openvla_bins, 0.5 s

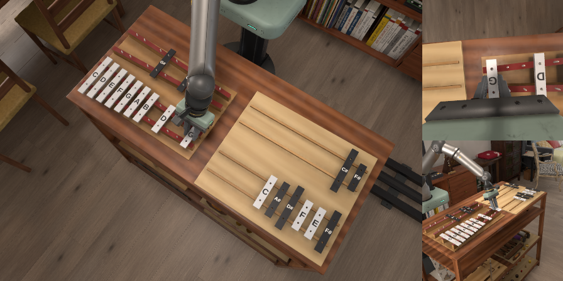R -65 -21 1085, -17 58 80, -83 -52 20, 22. Base. Camera 1942, -2 -33 -94

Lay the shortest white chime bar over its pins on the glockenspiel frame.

128 130 137 128 128 128 30 128 128 128
